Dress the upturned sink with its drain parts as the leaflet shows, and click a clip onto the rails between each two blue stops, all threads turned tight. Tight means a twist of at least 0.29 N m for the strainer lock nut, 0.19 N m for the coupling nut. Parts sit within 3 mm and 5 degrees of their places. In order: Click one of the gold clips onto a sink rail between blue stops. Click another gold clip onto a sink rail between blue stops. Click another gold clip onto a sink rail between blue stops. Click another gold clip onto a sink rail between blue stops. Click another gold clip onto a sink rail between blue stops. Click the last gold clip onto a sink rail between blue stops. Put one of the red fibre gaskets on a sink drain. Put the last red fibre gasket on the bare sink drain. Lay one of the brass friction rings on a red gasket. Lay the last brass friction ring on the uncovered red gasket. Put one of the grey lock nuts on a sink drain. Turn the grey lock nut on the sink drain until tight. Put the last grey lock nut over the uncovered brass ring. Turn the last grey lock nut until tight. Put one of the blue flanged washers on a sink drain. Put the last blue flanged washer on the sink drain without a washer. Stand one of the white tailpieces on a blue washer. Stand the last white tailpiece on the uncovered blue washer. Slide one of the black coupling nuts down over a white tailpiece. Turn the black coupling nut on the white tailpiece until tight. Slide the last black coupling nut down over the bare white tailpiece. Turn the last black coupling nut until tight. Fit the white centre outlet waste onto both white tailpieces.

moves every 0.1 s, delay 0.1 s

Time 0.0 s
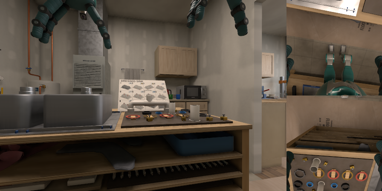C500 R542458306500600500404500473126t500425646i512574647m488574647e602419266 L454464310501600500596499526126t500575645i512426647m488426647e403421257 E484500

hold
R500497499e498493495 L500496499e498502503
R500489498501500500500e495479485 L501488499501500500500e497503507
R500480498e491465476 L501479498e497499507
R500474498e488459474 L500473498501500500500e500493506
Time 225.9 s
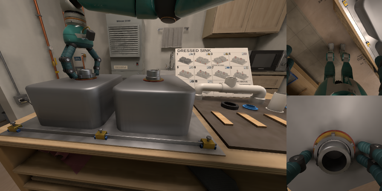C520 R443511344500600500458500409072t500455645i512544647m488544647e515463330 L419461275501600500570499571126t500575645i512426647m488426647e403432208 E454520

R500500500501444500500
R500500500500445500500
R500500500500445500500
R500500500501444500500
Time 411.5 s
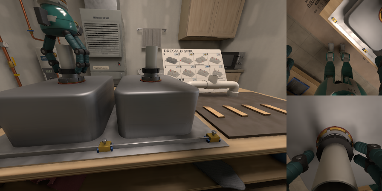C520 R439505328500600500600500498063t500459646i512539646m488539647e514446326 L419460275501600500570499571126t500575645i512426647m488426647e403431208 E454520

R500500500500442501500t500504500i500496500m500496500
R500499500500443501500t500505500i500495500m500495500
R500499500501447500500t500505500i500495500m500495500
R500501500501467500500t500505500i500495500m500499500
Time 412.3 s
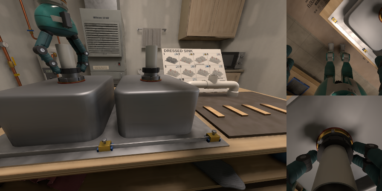C520 R439505328500600500541500591052t500467646i512536647m488536647e514449327 L419460275501600500570499571126t500575645i512426647m488426647e403431208 E454520

R500500500500521500500t500511497i500489498m500490498
R500500500500540500500t500519495i500484497m500484497
R500500500499548500500t500520494i500483497m500484497
R500500499499550500500t500521494i500483497m500484497e500493498
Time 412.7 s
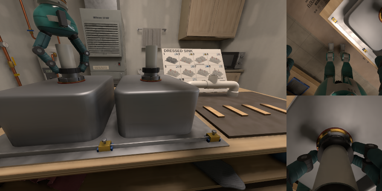C520 R439505328500600500567500574048t500468645i512534646m488533646e514448327 L419460275501600500570499571126t500575645i512426647m488426647e403431208 E454520

R501500499500550499500t500521494i500483497
R501500499500550499500
R501500498499550500500
R501500498499548500500
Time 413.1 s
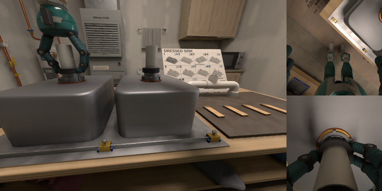C520 R439505328500600500600500508047t500469645i512533646m488532646e514446326 L419460275501600500570499571126t500575645i512426647m488426647e403431208 E454520

R500500498499540500500
R500500497500531499500
R500500497500527499500
R500500497499527500500
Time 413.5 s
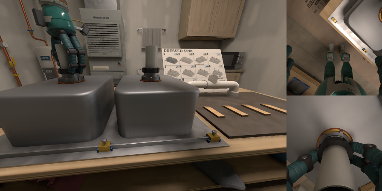C520 R439505328500600500586500449047t500468645i512533646m488532646e514445326 L419460275501600500570499571126t500575645i512426647m488426647e403431208 E454520

R500500497499527500500
R500500497500526500500e499495498
R499500497500526500500
R499500497499526500500
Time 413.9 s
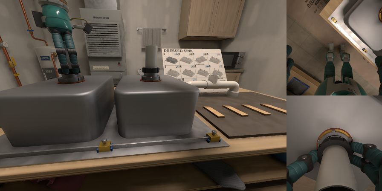C520 R440505328500600501559500419047t500468645i512533646m488532646e514443325 L419460275501600500570499571126t500575645i512426647m488426647e403431208 E454520

R499500497499526500500
R499500497499526500500
R499500496499527500500
R499500497499527500500
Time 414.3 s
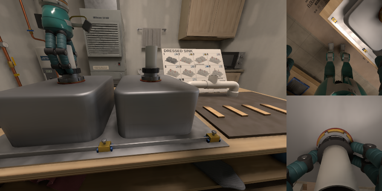C520 R440505328500600500522500403047t500468645i512533646m488532646e514442325 L419460275501600500570499571126t500575645i512426647m488426647e403431208 E454520

R499500497499526500500
R500500499500499500500
hold
R499500499
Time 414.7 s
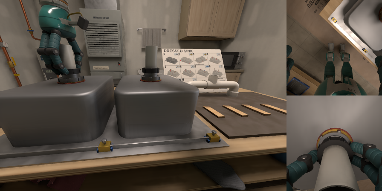C520 R440505328500600500498500400046t500468645i512531646m488532646e514442325 L419460275501600500570499571126t500575645i512426647m488426647e403431208 E454520

hold
hold
R499500499500506500500
R499500499500513500500
R499500499500515500500
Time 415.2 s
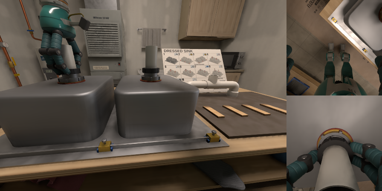C520 R440505328500600501498501400046t500468645i512531646m488532646e514442325 L419460275501600500570499571126t500575645i512426647m488426647e403431208 E454520

R499500499500515500500
R499500499500510500500t500522493i500487497
hold
hold
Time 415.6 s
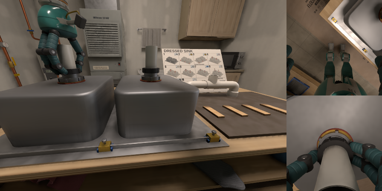C520 R440505328500600501479501402046t500468645i512531646m488532646e514441324 L419460275501600500570499571126t500575645i512426647m488426647e403431208 E454520

R499500499499498501500t500516496i500490498m500488498
R499500499500495501500t500505499i500497499m500496499
Rt500499500i500501500m500501500
R499500499500499500500t500498500i500502500m500502500
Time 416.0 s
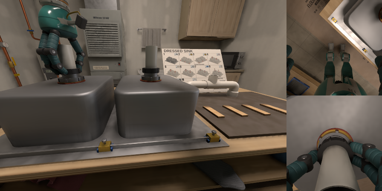C520 R440505328500600501482500402047t500468645i512532646m488532646e514441325 L419460275501600500570499571126t500575645i512426647m488426647e403431208 E454520

R499500500t500497500i500503500m500503500
Rt500497500i500505500m500505500
Rt500494500i500507500m500506500
Rt500494500
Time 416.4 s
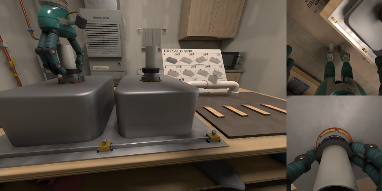C520 R440505328500600500483500401055t500464645i512536646m488536646e514441325 L419460275501600500570499571126t500575645i512426647m488426647e403431208 E454520

Rt500496500i500503500
Rt500499500m500501500
R500497500
R500494500
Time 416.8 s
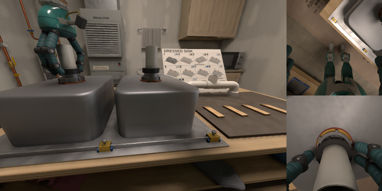C520 R440505328500600500483500401063t500459645i512539646m488539646e514441325 L419460275501600500570499571126t500575645i512426647m488426647e403431208 E454520

R500488500
R500482500
R500475500
R500471500
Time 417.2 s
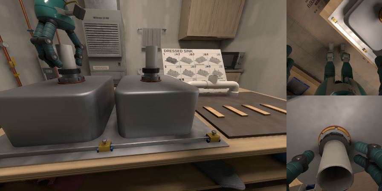C520 R440499328500600500483500401063t500459645i512539646m488539646e514439324 L419460275501600500570499571126t500575645i512426647m488426647e403431208 E454520

R501469501
R503469501
R510472503
R519477507500499499500t500503500i500498500m500498500
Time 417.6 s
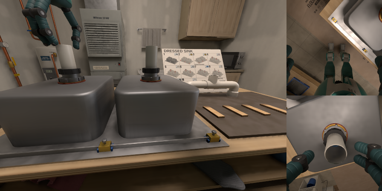C520 R441485328499600500483500401063t500459645i512539646m488539646e515434322 L419460275501600500570499571126t500575645i512426647m488426647e403431208 E454520

R532484511t500505500i500495500m500495500
R543489514500499500500t500505500
R552494517500498500500i500497500m500497500e552495512
R558498519500498500500t500516496i500488498m500488498e555497510
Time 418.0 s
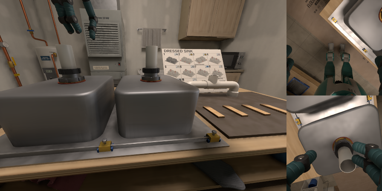C520 R456479333500600500485500401055t500464645i512536646m488535646e527431325 L419460275501600500570499571126t500575645i512426647m488426647e403431208 E454520

R560500520500498500500t500504500i500498500m500497500
R560501520500497499500t500498501i500500501m500501501
R560499520500497499500m500505501
R561500519500497499500
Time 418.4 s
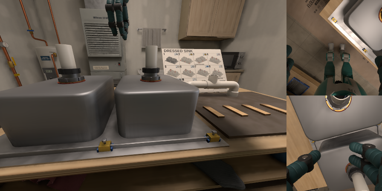C520 R483479342500600500489500401047t500468645i512532646m488532647e553431328 L419460275501600500570499571126t500575645i512426647m488426647e403431208 E454520

R560503519500497499500t500498500i500501500
R559505520500497499500
R559508520500497500500
R559510519500497500500
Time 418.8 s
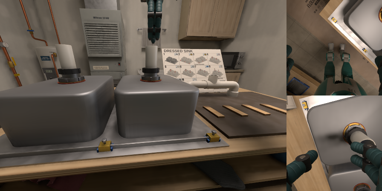C520 R510480350500600500493500400052t500465646i512534647m488534647e576436325 L419460275501600500570499571126t500575645i512426647m488426647e403431208 E454520

R559513519500497499500
R558515519500496499500
R558516520500497499500
R558517519500497499500
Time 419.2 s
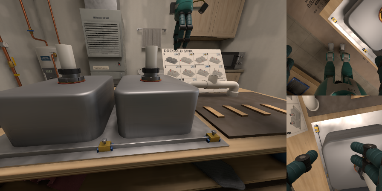C520 R536486358500600500499500400052t500465646i512534647m488534647e594442317 L419460275501600500570499571126t500575645i512426647m488426647e403431208 E454520

R557517519501497499500
R557516519501497500500e522511482
R558517519500498500500e518511485
R557518519500498499500e514508487
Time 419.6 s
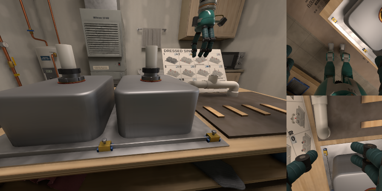C520 R562494366500600500503500400052t500465646i512534647m488534647e606447309 L419460275501600500570499571126t500575645i512426647m488426647e403431208 E454520

R552520518e510504490
R545523515500498500500e507503493
R534522511e505503495
R523520508
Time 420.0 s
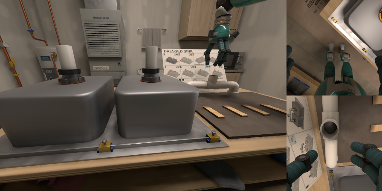C520 R584504373500600499505499400052t500465646i512534647m488534647e610450304 L419461275501600500570499571126t500575645i512426647m488426647e403432208 E454520

R512516505501500499500
R505512502
R501507500
hold
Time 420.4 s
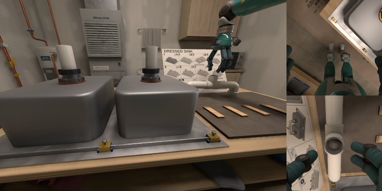C520 R589510374500600500506500400052t500465646i512534647m488534647e611450304 L419461275501600500570499571126t500575645i512426647m488426647e403432208 E454520

hold
R500502500500501500500
R500505501
R499508501500502501500
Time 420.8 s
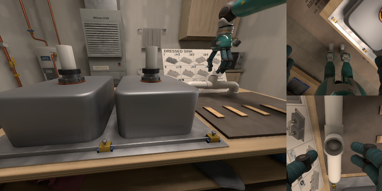C520 R589511374501600500505500400052t500465646i512534647m488534647e611450303 L419461275501600500570499571126t500575645i512426647m488426647e403432208 E454520

R500511501500503501500
R500512500500503500500
R500512500
R500511500
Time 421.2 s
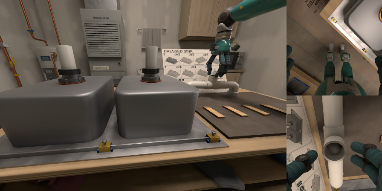C520 R589516375500600500501500400052t500465646i512534647m488534647e611450304 L419461275501600500570499571126t500575645i512426647m488426647e403432208 E454520

R500510500
R499508500
R500505500
hold
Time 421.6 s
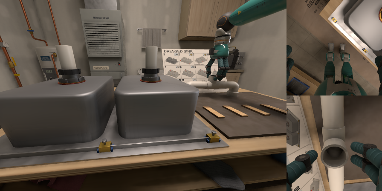C520 R589520375500600500501500400052t500465646i512534647m488534647e610450304 L419461275501600500570499571126t500575645i512426647m488426647e403432208 E454520

hold
R500500500t500505500i500496500m500496500
Ri500495500m500495500
Rt500505500i500495500m500495500
Rt500505500i500495500m500495500
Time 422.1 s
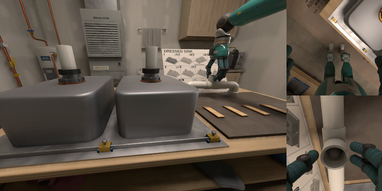C520 R589520375500600500501500400047t500468646i512531647m488532647e610450304 L419461275501600500570499571126t500575645i512426647m488426647e403432208 E454520

Rt500506500i500495500m500495500
Rt500506500i500495500m500495500
Rt500506500i500495500m500495500
Rt500500499i500499500m500495500
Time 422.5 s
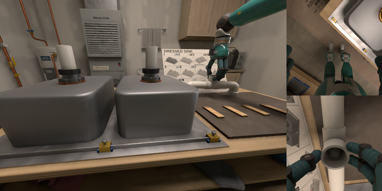C520 R589520375500600500501500400036t500473646i512526647m488526647e610450304 L419461275501600500570499571126t500575645i512426647m488426647e403432208 E454520

Rt500506498i500496499m500497499
Rt500514495i500490497m500491497
Rt500522492i500485495m500487495
Rt500517495i500488497m500489497
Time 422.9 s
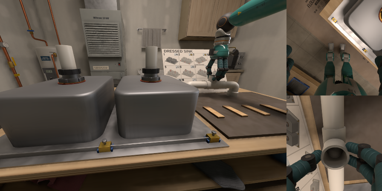C520 R589520375500600500501500400033t500475645i512525647m488524647e610450304 L419461275501600500570499571126t500575645i512426647m488426647e403432208 E454520

Ri500488496
Rt500515495
Ri500487496m500489497
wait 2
R500497500
R500493500
R498487500
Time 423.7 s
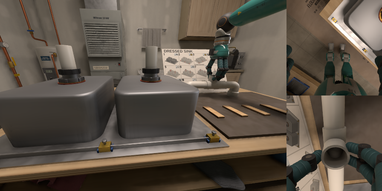C520 R589520375500600500501500400032t500475645i512525646m488524646e610450304 L419461275501600500570499571126t500575645i512426647m488426647e403432208 E454520

R494482499
R488474497t500516494m500488496
R481467496t500518494i500485496m500486496e499501501
R474463494t500520493i500483495m500485495e497501503
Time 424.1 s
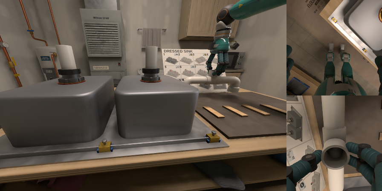C520 R586512374500600500501500400032t500475645i512525646m488524646e610449304 L419461275501600500570499571126t500575645i512426647m488426647e403432208 E454520

R469461492500499500500t500521492i500482494m500484495
R466460491
R464460490
R462464487500499500500
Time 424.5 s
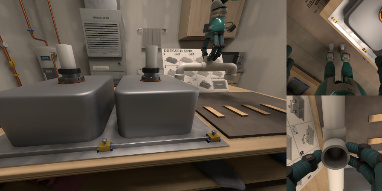C520 R573495371500600500502500400032t500476645i512525646m488524646e608448306 L419460275501600500570499571126t500575645i512426647m488426647e403431208 E454520

R461468485
R459472482500499500500
R457475479
R456477477499498500500
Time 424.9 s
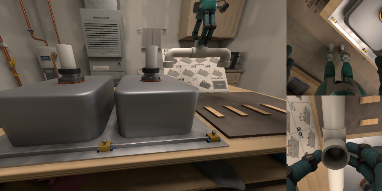C520 R556480365500600501503501400032t500476645i512525646m488524646e602445311 L419460275501600500570499571126t500575645i512426647m488426647e403431208 E454520

R457478475
R458479472
R459480470500499501500
R461481468500498500500e479488509
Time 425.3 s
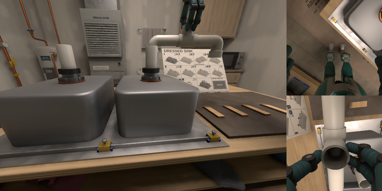C520 R536470354500600500505500400032t500476645i512525646m488524646e594441317 L419460275501600500570499571126t500575645i512426647m488426647e403431208 E454520

R462483465499498500500e478485507
R463485463499498501500
R464488461
R466489460500499500500
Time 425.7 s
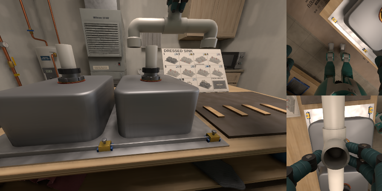C520 R519462339500600500508500400032t500476645i512525646m488524646e584435321 L419460275501600500570499571126t500575645i512426647m488426647e403431208 E454520

R469490460
R474491464499499500500
R480493470
R486495479
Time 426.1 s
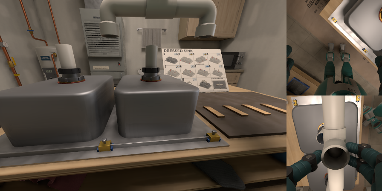C520 R505458322500600501509501400032t500476645i512525646m488524646e573429323 L419460275501600500570499571126t500575645i512426647m488426647e403431208 E454520

R492497488
R497498495
R499499498
hold
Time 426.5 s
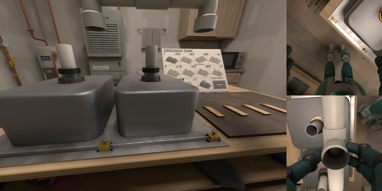C520 R501456316500600500509500400032t500476645i512525646m488524646e569427323 L419460275501600500570499571126t500575645i512426647m488426647e403431208 E454520

hold
R496500503t500524490i500479493m500481493
R491500505t500529487i500475491m500477491
R484501508500499500500t500530486m500476491e489496501
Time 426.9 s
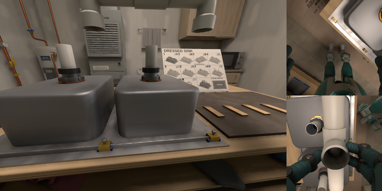C520 R499456316500600500509500400032t500476645i512525646m488524646e568427323 L419460275501600500570499571126t500575645i512426647m488426647e403431208 E454520

R477501511e482494501
R471500513500499501500i500474490
R468501515499499501500
R468500515
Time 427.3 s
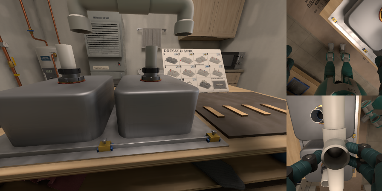C520 R489457322500600500510500401031t500476645i512525646m488524646e560425324 L419460275501600500570499571126t500575645i512426647m488426647e403431208 E454520

R468501515500499500500
R470502514
R474503512500499501500
R481504509
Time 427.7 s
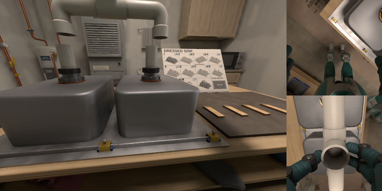C520 R475458328500600499512499401031t500476645i512525646m488524646e547424325 L419460275501600500570499571126t500575645i512426647m488426647e403431208 E454520

R488506506
R494508503500500500500
R498508501
R500507500
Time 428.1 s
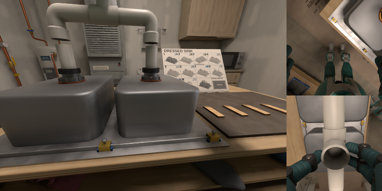C520 R471461331499600499512499401031t500476645i512525646m488524646e542426325 L419460275501600500570499571126t500575645i512426647m488426647e403431208 E454520

R501506500
R501506499
R500505500
R500503500
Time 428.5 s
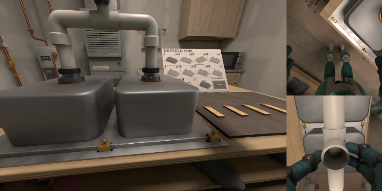C520 R471464330499600499512499401031t500476645i512525646m488524646e542427326 L419460275501600500570499571126t500575645i512426647m488426647e403431208 E454520

R500502500
hold
hold
hold
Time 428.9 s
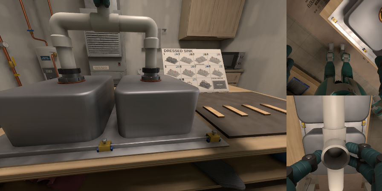C520 R471465331499600499512499401031t500476645i512525646m488524646e543427326 L419460275501600500570499571126t500575645i512426647m488426647e403431208 E454520

hold
R500501499
R500503499
R500505500
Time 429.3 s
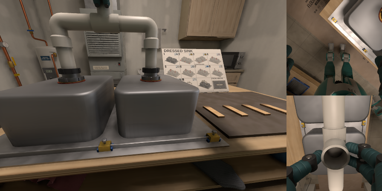C520 R471465330499600499512499401031t500476645i512525646m488524646e543427326 L419460275501600500570499571126t500575645i512426647m488426647e403431208 E454520

R500506500
R500506499
R500504499
R500503500
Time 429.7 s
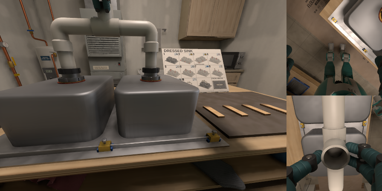C520 R471468330499600499512499401031t500476645i512525646m488524646e543428327 L419460275501600500570499571126t500575645i512426647m488426647e403431208 E454520

R500502500
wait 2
Rt500516495i500486496m500488496
Rt500500501i500499500m500499500
Rt500499500i500501500m500501500
Rt500498500i500503500m500503500
Rt500497499i500504500m500504500
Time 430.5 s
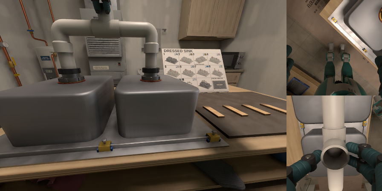C520 R471468330499600499512499401034t500474646i512526646m488525646e543428327 L419460275501600500570499571126t500575645i512426647m488426647e403431208 E454520

R500501500t500492500i500508500m500508500
Rt500490500i500508500m500509500
hold
Rt500496500
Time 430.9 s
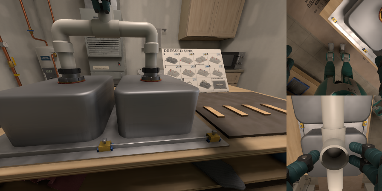C520 R471468330499600499512499401048t500467645i512533647m488531646e543429327 L419460275501600500570499571126t500575645i512426647m488426647e403431208 E454520

hold
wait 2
R500497500
R500493500
R500488498e498492496
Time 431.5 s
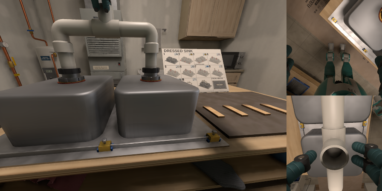C520 R471468330499600499512499401055t500463645i512535646m488535646e543428327 L419460275501600500570499571126t500575645i512426647m488426647e403431208 E454520

R500484495
R501483488
R503484480
R504488470501500499500
